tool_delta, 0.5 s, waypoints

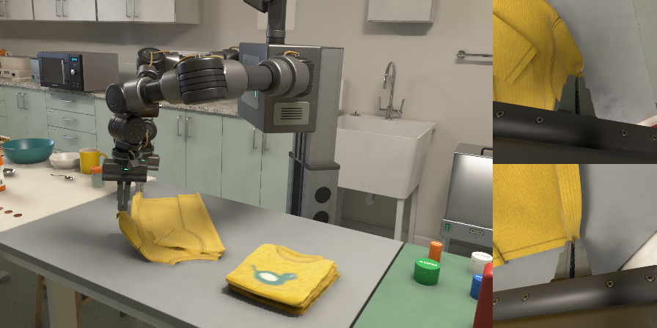R -352 507 1478, -12 99 -3, -96 -12 -25, 3. L -312 434 1120, -9 100 -3, -96 -9 -26, 2. Base. Camera 1318, 1 27 96, 100 -3 0

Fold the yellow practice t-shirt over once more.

R500479491489500500503 L500437472493499500502 B500500500
